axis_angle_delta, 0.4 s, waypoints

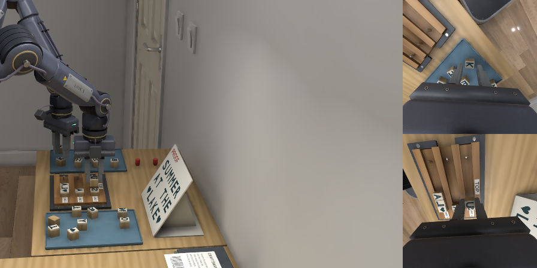R 482 87 57, 0 0 -100, 99 17 0, 23. L 360 283 49, 0 0 -100, -77 64 0, 33. Base. Camera 644 -1494 796, 8 93 -35, 100 -6 8

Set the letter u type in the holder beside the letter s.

right position: 0.0 -0.1 -0.5; rotation: 0.38 -0.37 -0.85 0.3; gripper: 0.0
left position: 0.0 -0.1 -0.2; rotation: 0.88 0.04 0.47 0.2
base: 0.0 0.0 0.0
